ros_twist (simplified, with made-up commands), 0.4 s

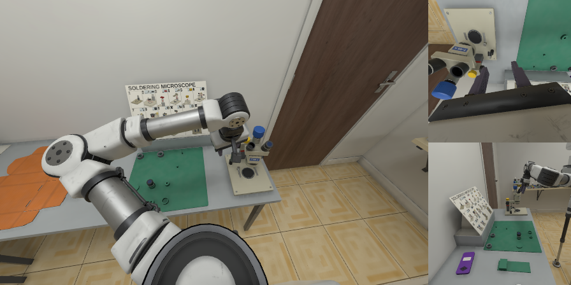R 594 -106 275, 28 -6 -96, -21 97 -13, 50. Base. Camera 250 -10 677, 69 -9 -72, -13 -99 0

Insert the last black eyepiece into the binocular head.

twist: {linear: {x: 0.027, y: 0.242, z: -0.095}, angular: {x: -0.11, y: 0.23, z: 0.59}}
gripper: {position: 0.050}
cmd_vel: {linear: {x: 0.000, y: 0.000}, angular: {z: 0.000}}
